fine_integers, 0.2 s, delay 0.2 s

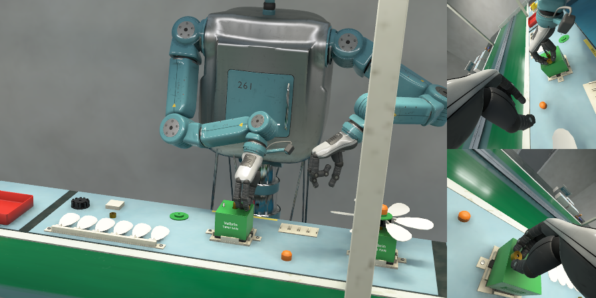R 372 27 100, -1 0 -100, 96 -28 -1, 11, tips 14 35 123, 24 62 124, 6 59 124. L 407 232 204, 1 0 -100, -47 88 0, 16, tips 15 -25 124, 16 -68 125, 7 -44 74. Base. Camera 2046 339 810, -93 -21 -31, -24 97 5
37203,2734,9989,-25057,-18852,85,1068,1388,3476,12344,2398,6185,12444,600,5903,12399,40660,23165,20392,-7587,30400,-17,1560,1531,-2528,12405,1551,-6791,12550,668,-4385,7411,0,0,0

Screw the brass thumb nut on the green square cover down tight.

37288,2692,10071,-27690,-14870,29,0,1699,5043,11852,2279,5462,12247,584,5295,12177,40690,23153,20347,-7586,30407,-23,1495,1516,-2542,12405,1547,-6768,12549,665,-4400,7418,1,-1,-1
